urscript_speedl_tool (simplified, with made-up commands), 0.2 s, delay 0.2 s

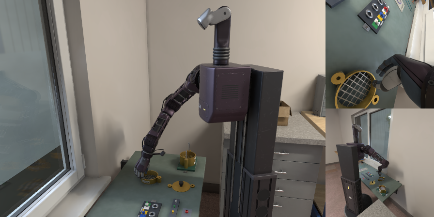R -117 719 1158, -4 90 43, -50 35 -79, 18, tips 12 24 104, 17 55 105, 3 55 105, -10 56 102, -23 57 92. Base. Camera 776, -1 28 96, 100 2 0

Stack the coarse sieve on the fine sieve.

speedl(in_tool([0.000, -0.003, 0.002, 0.00, 0.00, 0.00]), a=5)
rq_move(196)
set_thumb([0.000, 0.000, 0.000])
set_index([0.000, 0.000, 0.000])
set_middle([0.000, 0.000, 0.000])
set_ring([0.000, 0.000, 0.000])
set_little([0.000, 0.000, 0.000])
set_base([0.000, 0.000, 0.00])
